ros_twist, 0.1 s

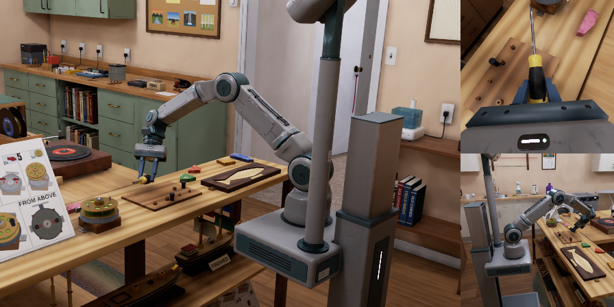R 590 238 56, -37 48 -79, 79 61 0, 33. Base. Camera -832 1264 658, 67 -68 -28, -70 -71 4

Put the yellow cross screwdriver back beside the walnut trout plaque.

twist: {linear: {x: 0.003, y: -0.235, z: -0.001}, angular: {x: -0.13, y: -0.09, z: -0.26}}
gripper: {position: 0.027}
cmd_vel: {linear: {x: 0.000, y: 0.000}, angular: {z: 0.00}}
